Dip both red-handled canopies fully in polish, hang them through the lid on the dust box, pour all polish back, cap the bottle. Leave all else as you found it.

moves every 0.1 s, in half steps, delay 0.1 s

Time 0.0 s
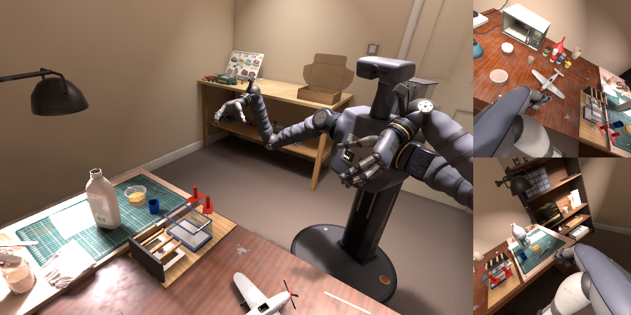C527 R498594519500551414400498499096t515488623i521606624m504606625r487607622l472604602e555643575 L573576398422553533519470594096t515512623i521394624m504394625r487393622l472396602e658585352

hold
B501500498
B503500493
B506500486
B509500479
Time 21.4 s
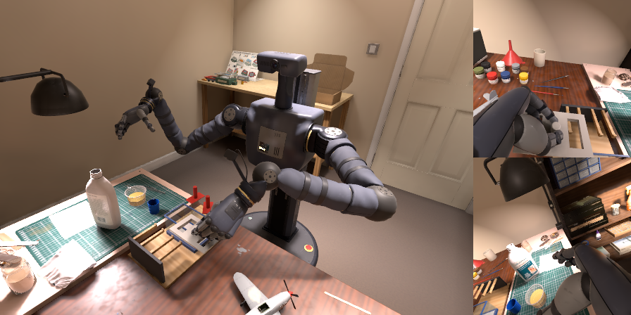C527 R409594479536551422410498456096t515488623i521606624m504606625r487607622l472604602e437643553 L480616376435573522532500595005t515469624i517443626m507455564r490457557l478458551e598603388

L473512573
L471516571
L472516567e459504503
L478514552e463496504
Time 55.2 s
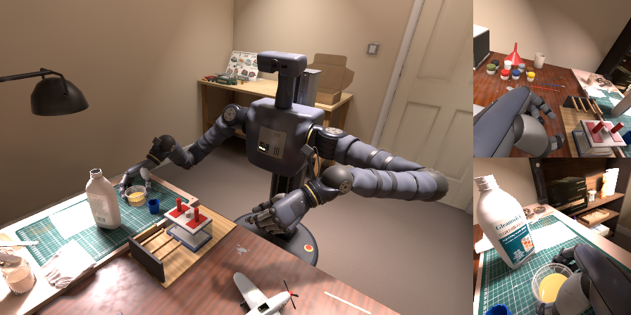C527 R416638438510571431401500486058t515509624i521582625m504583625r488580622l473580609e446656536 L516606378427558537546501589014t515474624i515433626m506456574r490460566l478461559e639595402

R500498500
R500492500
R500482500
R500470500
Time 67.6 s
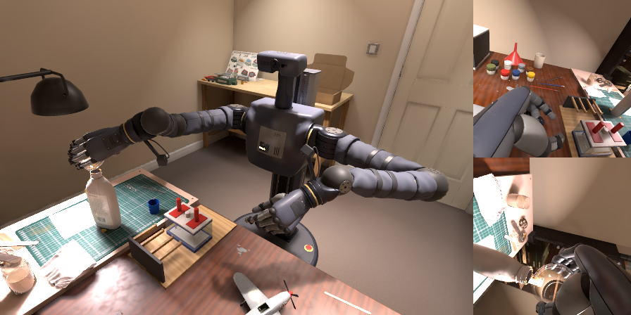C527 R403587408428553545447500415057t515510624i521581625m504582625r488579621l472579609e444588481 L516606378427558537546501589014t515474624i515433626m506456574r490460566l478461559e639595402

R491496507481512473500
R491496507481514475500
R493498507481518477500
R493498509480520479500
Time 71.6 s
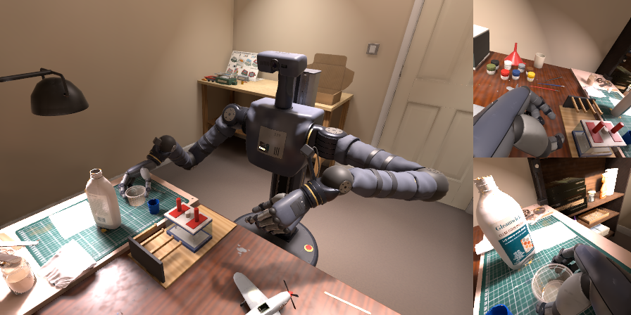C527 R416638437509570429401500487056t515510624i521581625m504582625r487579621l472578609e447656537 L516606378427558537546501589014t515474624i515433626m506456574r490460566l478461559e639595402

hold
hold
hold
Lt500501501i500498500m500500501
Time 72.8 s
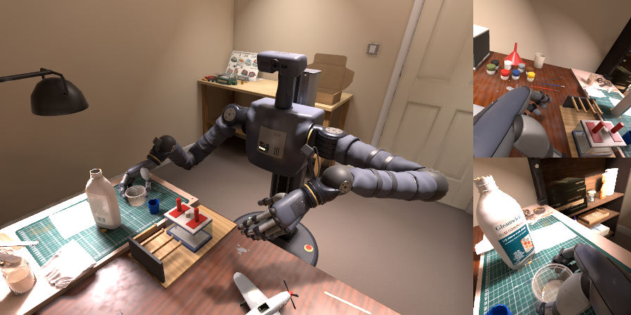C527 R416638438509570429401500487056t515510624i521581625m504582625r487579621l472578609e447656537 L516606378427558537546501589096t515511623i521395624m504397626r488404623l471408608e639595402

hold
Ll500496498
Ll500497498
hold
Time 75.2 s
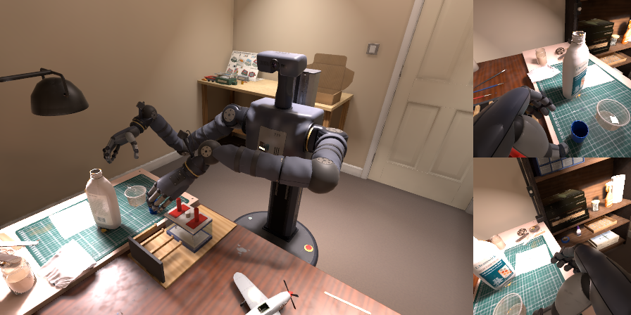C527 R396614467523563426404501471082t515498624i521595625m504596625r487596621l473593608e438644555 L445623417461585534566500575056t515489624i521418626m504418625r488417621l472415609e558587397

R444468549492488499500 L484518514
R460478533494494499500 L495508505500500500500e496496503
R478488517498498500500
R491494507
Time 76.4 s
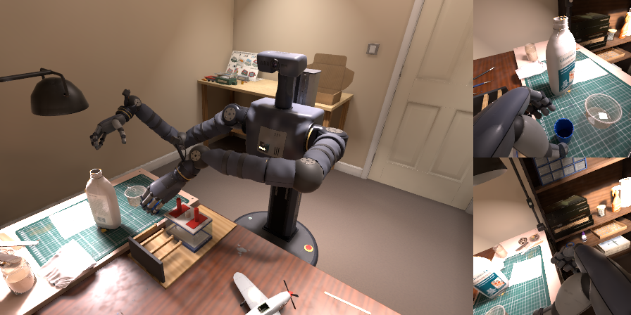C527 R382606478531557424407500462082t515498624i521595625m504596625r487596621l473593608e435638557 L439631422462586534567500575056t515489624i521418626m504418625r488417621l472415609e551590400

L491522509
L493516507
L495512505
L498508504
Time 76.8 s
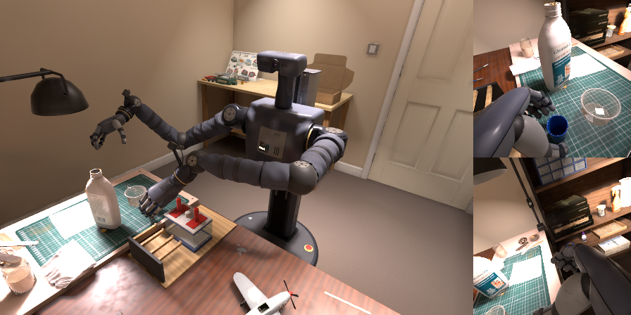C527 R382606478531557424407500462082t515498624i521595625m504596625r487596621l473593608e435638557 L437636424463587534567499574056t515489624i521418626m504418625r488417621l472415609e548593402

hold
hold
hold
Lt500491500i500508500m500508500r500508500l500509500
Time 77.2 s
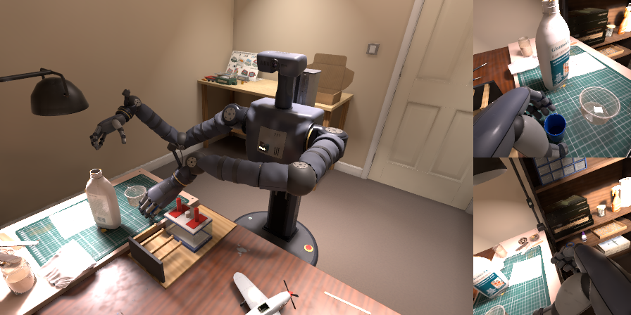C527 R382606478531557424407500462082t515498624i521595625m504596625r487596621l473593608e435638557 L436637425463587534567499574056t515489624i521418626m504418625r488417621l472415609e548594402

Lt500488500i500512500m500512500r500512500l500512500
Lt500488500i500512500m500512500r500512500l500512500
Lt500490500i500511500m500511500r500511500
Lt500498500i500502500m500501500r500506500l501506500
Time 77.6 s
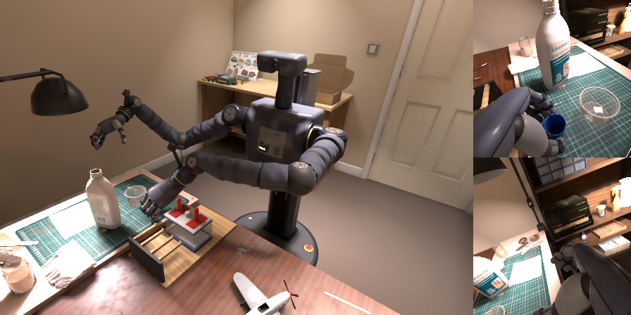C527 R382606478531557424407500462082t515498624i521595625m504596625r487596621l473593608e435638557 L436637425463587534567499574036t515479624i521428626m504428625r488427621l472426609e548594402

Lt501494499i500504499m500500499
Lt501491497i500504498
Lm500501499l500501500
Lt500490498i500508499m500504500r500503500l500503500
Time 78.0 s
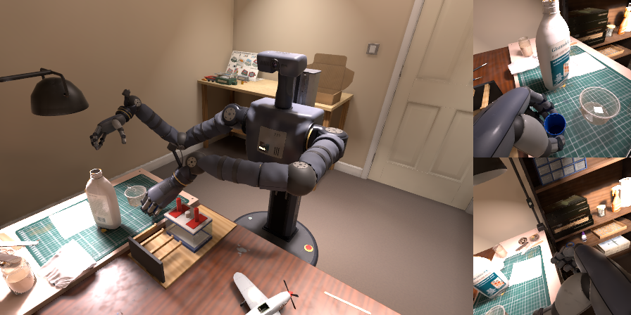C527 R382606478531557424407500462082t515498624i521595625m504596625r487596621l473593608e435638557 L436637425463587534567499574032t515476624i521429626m504430625r488433621l473431609e548594402

Lt500492499
hold
Lt501491498
hold
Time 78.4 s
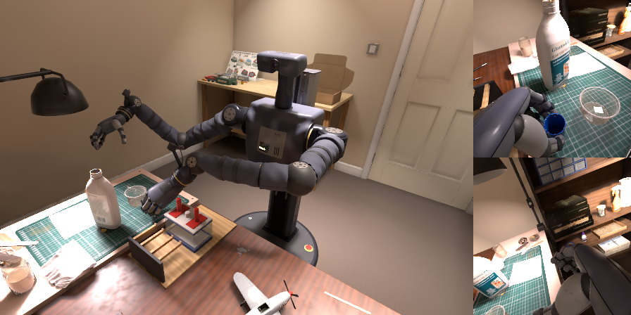C527 R382606478531557424407500462082t515498624i521595625m504596625r487596621l473593608e435638557 L436637425463587534567499574031t515477624i522430626m504431625r488436621l473434609e548594402

Ri500501500m500499500
Rt499497500i498503500m500486498r500492500l500502499
Rt499494500i496507500m500461482r501467492l501484503
Rt500491499i495509499m501454464r502448469l505455491
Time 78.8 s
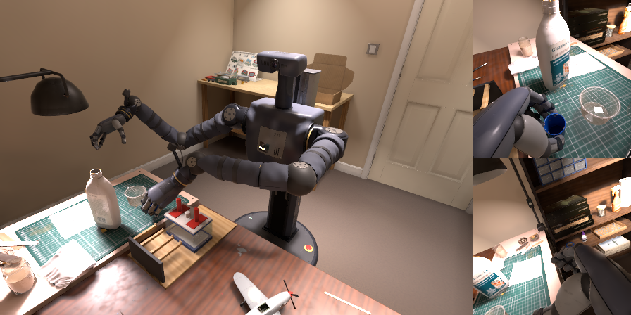C527 R382606478531557424407500462082t515498624i521596625m504593625r487595621l473593608e435638557 L436637425463587534567499574031t515476624i522430626m504431626r488436621l473434609e548594402

Rt500492499m502464458r502455451l506447465
Ri498503499m502484470r502478456l504465449
Rm501496486r501495474
Rm501498493l500501484
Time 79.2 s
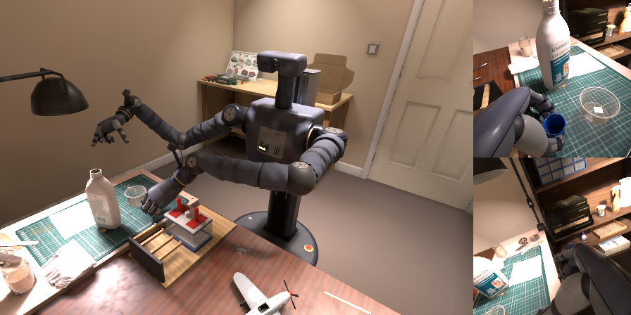C527 R382606478531557424407500462072t515489623i516604624m505546586r489541583l479540589e435638557 L436637425463587534567499574031t515476624i522430626m504431626r488436621l473434609e548594402

Rm500500495r500499497l501500498
R505496493498500498500t500508502i499492502r500500498l500501498 L502490500t502490498i499507498m500503499
R510492481499498496500t500516502i499489502 L502476500
R521482462497498494500i499489501 L499462496506498503500
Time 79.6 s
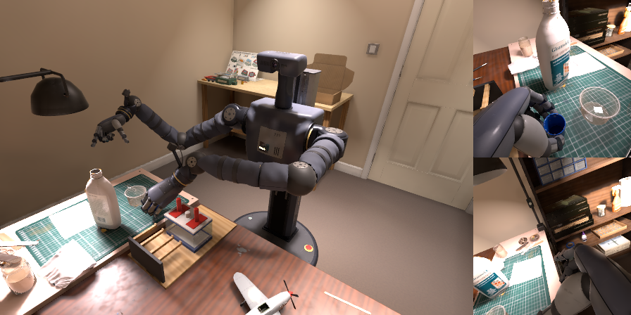C527 R382606478531557424407500462072t515488623i516606624m506543575r490540567l479538562e435638556 L436637425463587534567499574031t515476624i522430626m504431626r488436621l473434609e548594402

R533472442495498489500t500511500i500488500 L497452492516496504500e506482497
R541464426494496485500t500508499i500490499 L496450487524492505500
R546460419492496483500t500509500i500489500 L496452485529490508500
R546460417492496483500t500503500i500496500m500500499l501500499 L496462483533490508500
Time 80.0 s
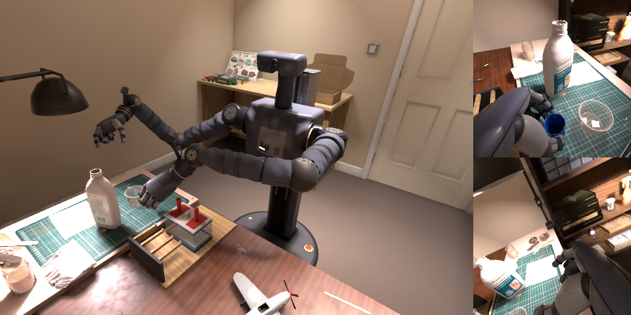C527 R388602468536553423408505461048t515504625i515590626m506544575r490540566l478539560e432636550 L436628424461583540566495575031t515476624i521430626m504431625r488436621l473434609e549590401

R549460415492496483500t500502500i500497500m500500499 L496466481535490508500
R549460415492496483500t500501500i500498500 L496470483535490508500
R549460415490496485500t500506500i501493500m500500498r500500498l500500498 L498472486533490508500
R549462415490496485500t500499500i500499500m500500501r500500501l500500501 L498474484533490508500
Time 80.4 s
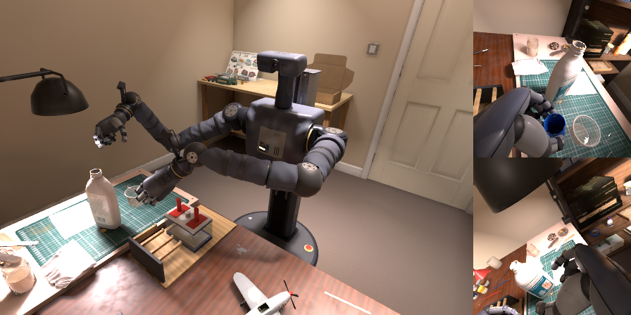C527 R400592447546542422411516457038t515510625i515582625m506544574r490540566l479539559e429632536 L434619421451566557560478577031t516476624i521430626m504431625r488436621l473434609e552594399

R549466413492496483500t500504500i500495500m500500499r500500499l500500499 L498474484535490508500
R549470415492496483500t500499500i500503500m500500501r500500501l500500501 L498476486535490508500
R548474419492496483500i500502500m500500501 L498476486533490510500
R540482434494498487500 L498476486533490510500e509516495
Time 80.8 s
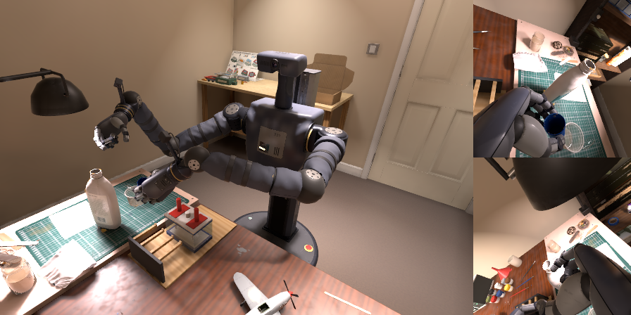C527 R411584429553531421415524453033t515513625i515578625m506544573r490540565l479539559e430629520 L433612418443547568556462574031t516476624i521430626m504431625r488436621l473434609e554598398

R528488453495498491500 L498476486533490508500e506514497
R515494474 L498478486533490508500e506514497
R507498491498500498500 L497480488533492508500
L498478486535492508500
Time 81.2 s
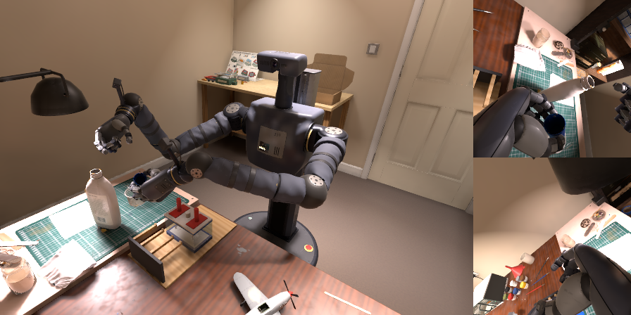C527 R418580418556524421418528450035t515512625i515581625m506544574r490540566l478539560e433628511 L432606415435525572554448566031t516476624i521430626m504431625r488436621l473434609e556601397

L498478486535490508500
L498478486533490508500
L497478488533490508500
L496478487533490508500
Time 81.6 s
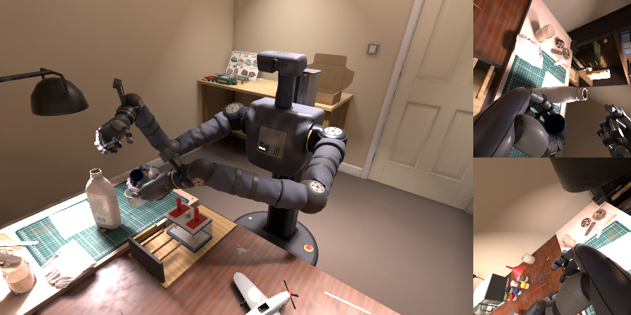C527 R418580418556524421418528450035t515512625i515581625m506544574r490540566l478539560e433628511 L432601412429502571553436555031t516476624i521430626m504431625r488436621l473434609e557606397

L496476487535490508500
L497476488535490508500
R500500500 L497476488533490508500
L497476488533490508500t500491499
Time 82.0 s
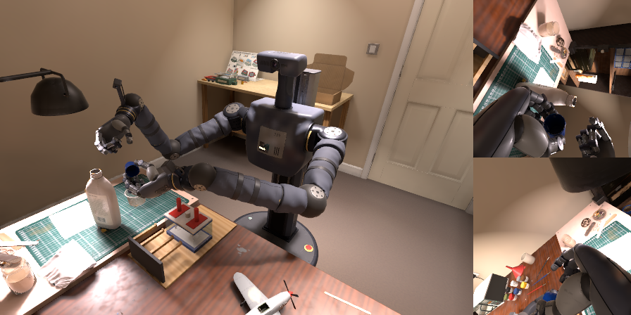C527 R418580418556524421418528450035t515512625i515581625m506544574r490540566l478539560e433628511 L431595408425480563554426541031t516476624i521430626m504431625r488436621l473434609e557610398

L495476489533490508500
L495478489533490508500
L497476490531490508500
L499480492525492507500
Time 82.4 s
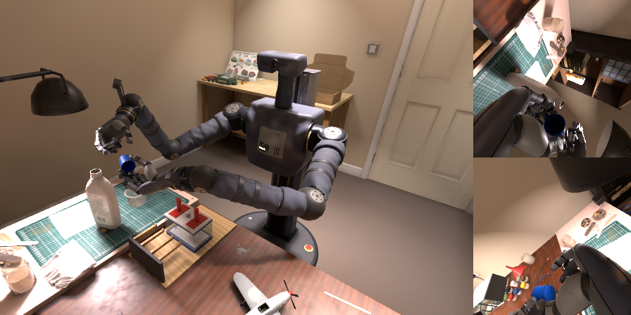C527 R418581418556524421418528450035t515512625i515581625m506544574r490540566l478539560e433628511 L430589405422461549556421526031t515477625i521431625m504431625r488436621l473434609e557613398

L499486494517496506500
L499492496510498503500e500494498
Le502490496
hold
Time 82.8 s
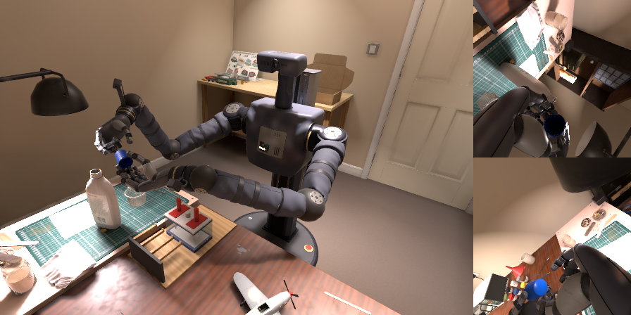C527 R418581418556524421418528450035t515512625i515581625m506544574r490540566l478539560e433628511 L429585403422451540559421517031t515477625i521431625m504431625r488436621l473434609e557613398

hold
hold
R507504489500498500500t500501500i500499500
R515506476502496500500
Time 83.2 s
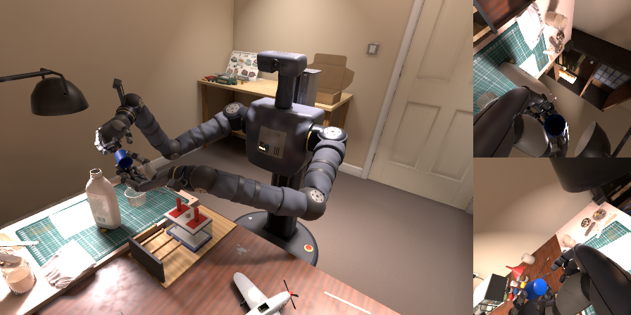C527 R418581418556524421418528450035t515512625i515581625m506544574r490540566l478539560e433628511 L429585403422451540558421517031t515477625i521431625m504431625r488436621l473434609e557612398

R520508470502496500500
R520506470500496500500
R517506476
R512504483
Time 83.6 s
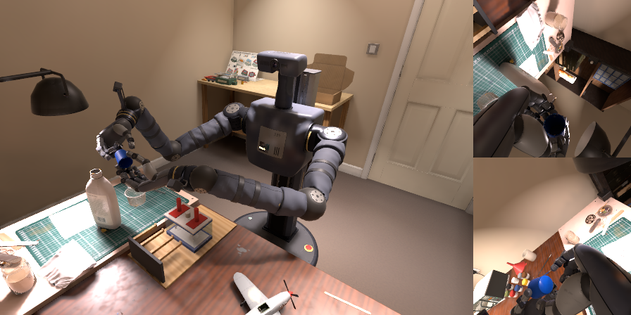C527 R422582412558525423419529448034t515513625i515580625m506544574r490540566l478539560e434628507 L429585403422451540558421517031t515477625i521431625m504431625r488436621l473434609e557612398

R507502493
hold
hold
Rt500504500i500496500
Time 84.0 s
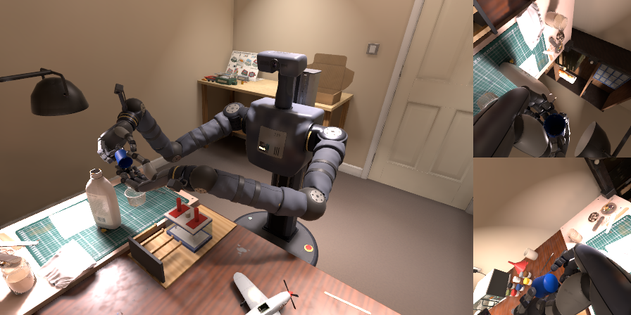C527 R424583410559524423420529448034t515513625i515580625m506544574r490540566l478539560e435629506 L429585403422451540558421517031t515477625i521431625m504431625r488436621l473434609e557612398

Rt500511500i500488500
Rt500511500i500488500
Rt500512500i500488500
Rt500506500i500495500
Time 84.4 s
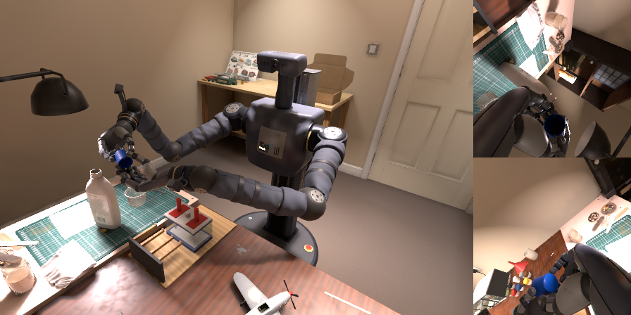C527 R424583410559524423420529448021t515521625i515571625m506544574r490540566l478539560e435629506 L429585403422451540558421517031t515477625i521431625m504431625r488436621l473434609e557612398

Rt500500499i500498500
Rt500505498i501493498m500500499
Rt501511497i502488497m500500497r500500497l501500497 Lt501490498i499506499
Rt501515497i502485496
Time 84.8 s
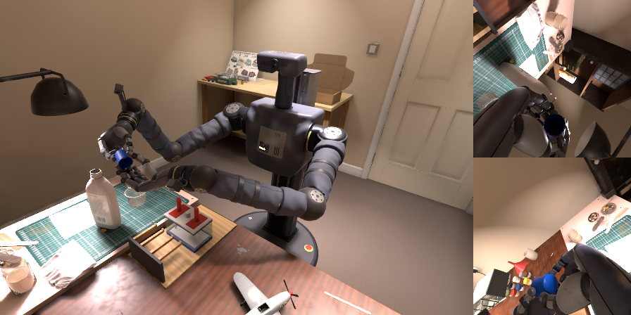C527 R424583410559524423420529448017t515524624i515569626m506544574r490540566l478539560e435629506 L429585403422451540558421517031t515477625i521431625m504431625r488436621l473434609e557612398

Rm500500497r500500497
Rt501514497i502485496m500500497r500500497l501500497
Rm500500497
Rm500500497r500500497
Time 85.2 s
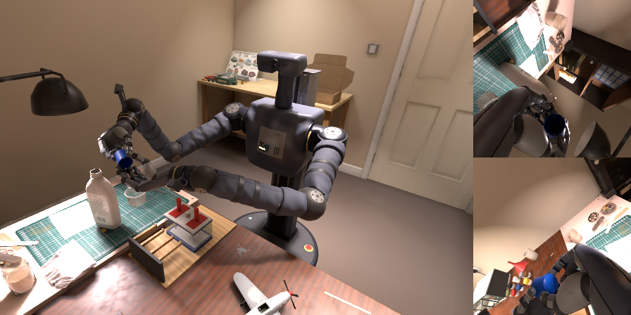C527 R424583410559524423420529448016t515525624i515568625m506544571r490540562l479539556e435629506 L429585403422451540558421517031t515477625i520430626m504431625r488436621l473434609e557612398

Rm500500497r500500497l500500498 Lt501493499i500505499
Lt500497500i500502500m500501500
Rm500500497r500501497l500501498 L500498500t500501500i500499500m500499500r500499500l500499500
Lt500502500i500498500m500498500r500497500l500497500
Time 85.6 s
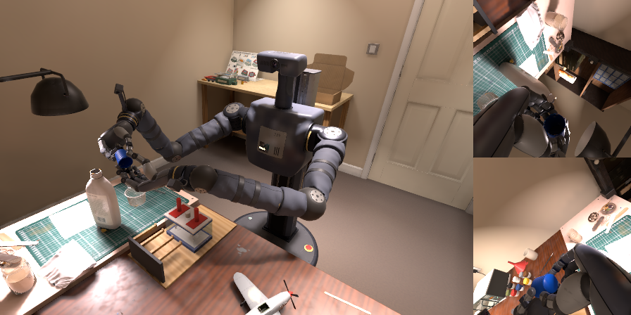C527 R424583410559524423420529448016t515525624i516568625m506544567r490540559l479539554e435629506 L429585403422451540559421517031t515477625i520430626m504431625r488436621l473434609e557612398

Rm500500497l500501499 L502498500t500503500i500496500m500496500r500496500l500496500
L511504495t500504500i500495500m500495500r500495500l500495500
Rm500501498r499501499l500501499 L524514489t500510500i500489500m500488500r500485500l501487500
L532522482496498498500t501515500i500485500m500484500r500479500l500482500
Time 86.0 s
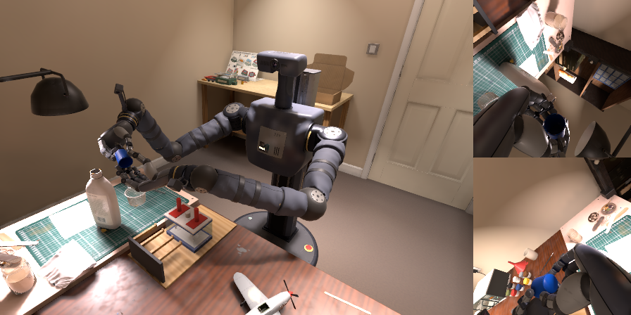C527 R423583410559524423420529448016t515525624i516567625m506544564r490541557l479540552e435629506 L430585403422451540558421517038t514480625i521426626m504428625r488432621l473430609e558613398

R500500500 L534526482488498497500
R491496511r500502499l500501499 L524518487478496495500l500492500
R483492524502500502500 L509510493469496492500
R480490528505494509500 L498506500465496492500l500499500
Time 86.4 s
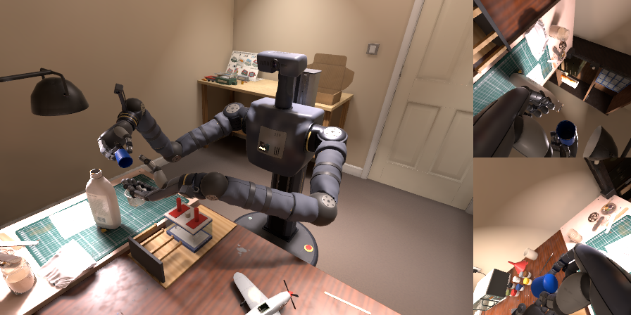C527 R423583411559525423420529448016t515525624i516567625m506545563r490542556l478541551e435629506 L436591399420457542556421525067t515494625i521412626m504412625r488412621l473412609e565614395

R483488520510488517500 L494510501465494492500l500498499
R489492509515486524500 L492512499465494490500
R496494500515484528500 L492514501465494490500
R499496496515482528500 L490516503465494492500
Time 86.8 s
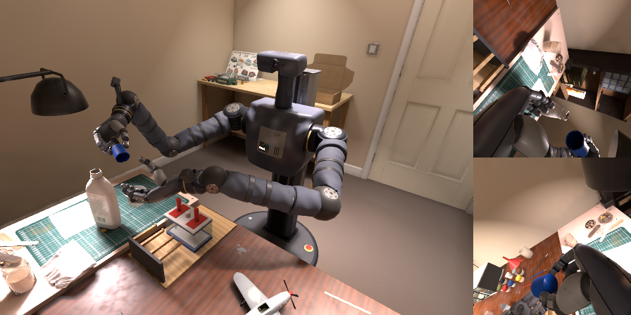C527 R419581415560537429420523444016t515525624i516567625m506545563r490543556l478542551e431622508 L435593399416475548549427547069t515495625i521412626m504412625r488412621l473413610e565607394

R499496496517484528500 L485516504465494492500
R497494496517484528500 L485518504465494492500
R497494494515484528500 L485520504465494490500
R497496492515482528500 L485520506467494490500e483482506
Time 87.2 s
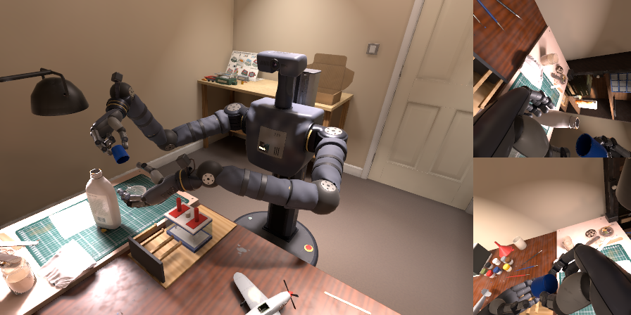C527 R419581415559557442424514436016t515525624i516567625m506545563r490543556l478542551e430613505 L432598400413493549542439567069t515495625i521412626m504412625r488412621l473413610e563603394

R495498491516482530500 L483522506467494492500e479484507
R495496491516484530500 L483522506465494492500e483486508
R493496491515484528500 L483524506465494490500
R491496491515484528500t502514497 L483524508465492490500
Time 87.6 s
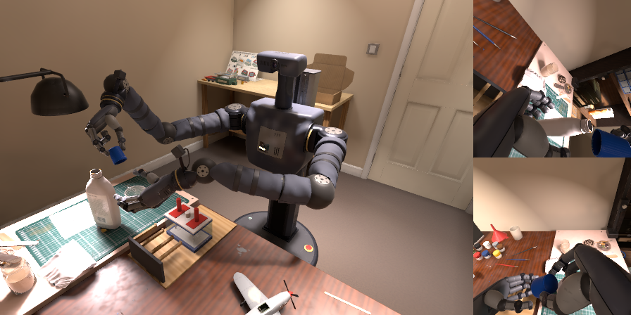C527 R417581414552573456430506428016t515525624i516567625m506545563r490543556l478542551e430604502 L429603401411510545536454581069t515495625i521412626m504412625r488412621l473413610e559599396

R489496491517484528500 L483526508465492492500
R489498491517484528500 L481528510465494492500
R487498490515482528500 L481530510467494492500
R483498490515482528500 L481530510467494492500
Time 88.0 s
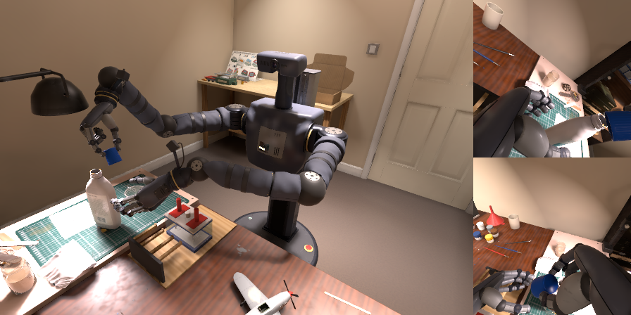C527 R414581412538588473440501420016t516525624i516567625m506545563r490543556l478542551e432594498 L425610402411529534528478593069t515495625i521412626m504412625r488412621l473413610e553599398

R481500490514484530500 L480530512471496492500
R479502487514484530500 L485524508478496495500
R477504487515484528500 L489518505484496496500e487500510
R477504489515484526500 L496510503e493494505
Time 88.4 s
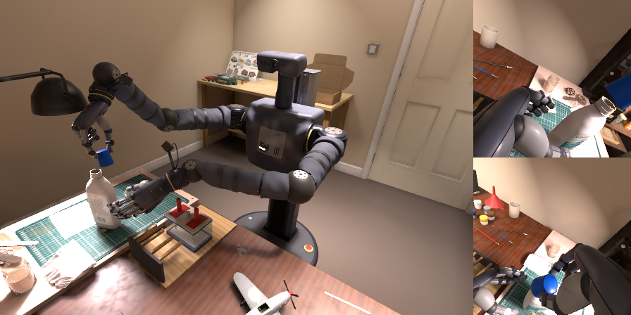C527 R410582410520597488452499412016t516525625i516567625m506545563r490543556l478542551e435586494 L421616404411540524524497597069t515495625i521412626m504412625r488412621l473413610e548601402

R477506491513486526500
R483506494510490519500
R489506495506492513500 L500498500
R492502497503496506500
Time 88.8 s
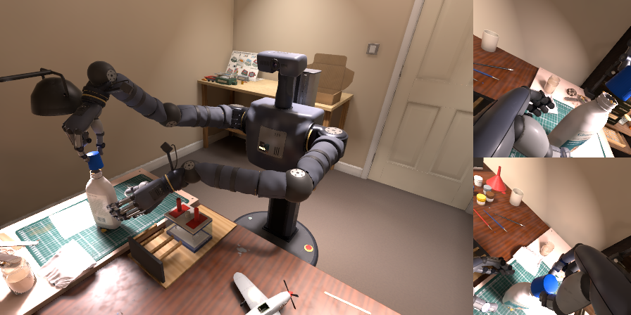C527 R405583409505600498461500408016t516525625i516567625m506545563r490543556l478542551e439580490 L420618404412542521523500597069t515495625i521412626m504412625r488412621l473413610e547600403

R498500500
hold
hold
L490504503
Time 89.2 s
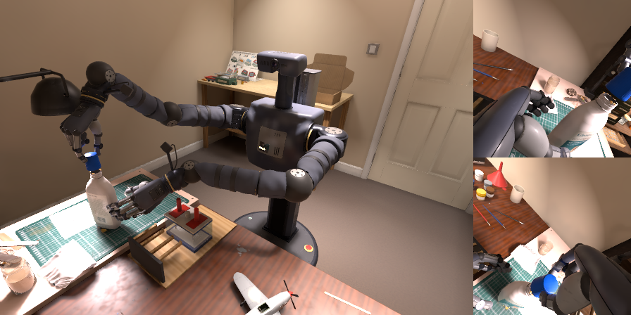C527 R403583408501600500463500407016t516525625i516567625m506545563r490543556l478542551e439580490 L420618404412542521523500597069t515495625i521412626m504412625r488412621l473413610e547600403

L475508507
L465510510
L463510510498500500500
L465510510
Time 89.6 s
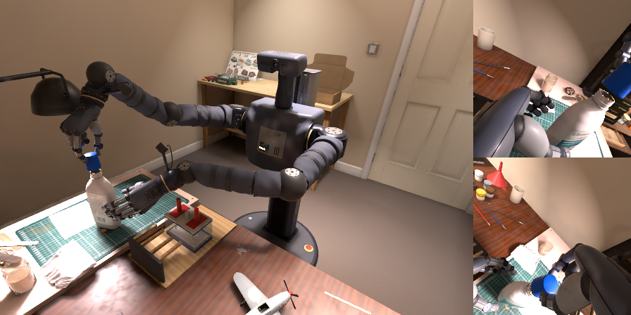C527 R403583408501600500463500407016t516525625i516567625m506545563r490543556l478542551e439580490 L415619405412542522524500597069t515495625i521412626m504412625r488412621l473413610e542601406

L471508508
L477506507500500500500
L483504506
hold
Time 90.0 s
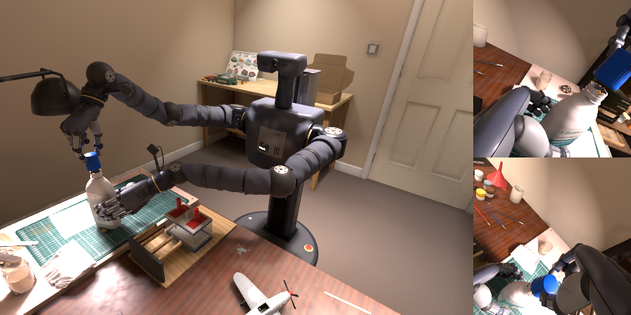C527 R403583408501600500463500407016t516525625i516567625m506545563r490543556l478542551e439580490 L409621407412542522524500597069t515495625i521412626m504412625r488412621l473413610e536602411

L498500500
hold
hold
hold
